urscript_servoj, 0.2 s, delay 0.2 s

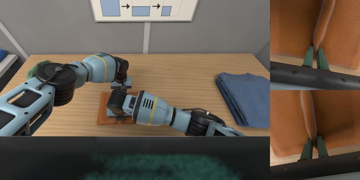R joints 53 0 -76 81 36 -90 71, 386 71 819, 16 2 -99, 5 -100 -1, 14. L joints 83 0 -115 37 107 -70 -142, 527 74 819, -15 -1 -99, -4 100 0, 11. Torso joints 516. Base. Head 0 52. Camera 87 0 1434, 62 0 -79, 0 -100 0
servoj([0.9285, 0.0000, -1.3305, 1.4093, 0.6201, -1.5627, 1.2365]) # right
rq_move(223) # right
servoj([1.4409, -0.0079, -2.0069, 0.6388, 1.8715, -1.2201, -2.4838]) # left
rq_move(230) # left
set_torso([0.516])
set_base([0.000, 0.000, 0.0000])
set_head([0.0001, 0.9077])

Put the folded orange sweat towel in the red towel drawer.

servoj([0.9319, 0.0018, -1.3289, 1.4177, 0.6204, -1.5726, 1.2384]) # right
rq_move(238) # right
servoj([1.4495, 0.0048, -2.0062, 0.6665, 1.8667, -1.2172, -2.4689]) # left
rq_move(243) # left
set_base([0.000, 0.000, 0.0002])
